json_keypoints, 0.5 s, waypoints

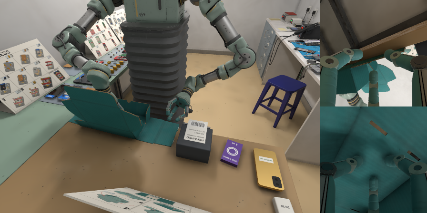R 473 -96 18, 1 0 -100, -100 -5 -1, 45, tips 0 -30 147, 26 15 147, -26 15 147. L 361 172 -5, 91 -27 -31, 26 96 -9, 44, tips 0 30 147, 26 -15 147, -26 -15 146. Base. Camera 984 330 555, -75 -26 -61, -29 95 -4
{"right": {"points": [472.7, -95.4, 137.7, 505.6, -93.9, 17.9, 441.1, -97.3, 17.6], "thumb": [0.0, -30.2, 146.6], "index": [26.2, 15.1, 146.6], "middle": [-26.5, 15.0, 146.5]}, "left": {"points": [251.2, 204.7, 32.0, 368.8, 202.5, -7.8, 352.2, 141.0, -2.1], "thumb": [0.0, 30.1, 146.6], "index": [26.1, -14.8, 146.7], "middle": [-26.0, -14.8, 146.5]}, "base": [0.0, 0.0, 0.000]}

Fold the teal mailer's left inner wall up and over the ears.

{"right": {"points": [469.1, -95.3, 128.8, 507.6, -93.5, 8.9, 431.4, -97.0, 8.7], "index": [31.2, 23.2, 148.6], "middle": [-34.5, 18.9, 149.6]}, "left": {"points": [294.1, 206.8, 35.5, 415.4, 203.1, 9.4, 394.1, 144.0, -2.7], "thumb": [0.0, 29.4, 146.9], "index": [25.9, -14.7, 146.7], "middle": [-25.8, -14.9, 146.9]}}
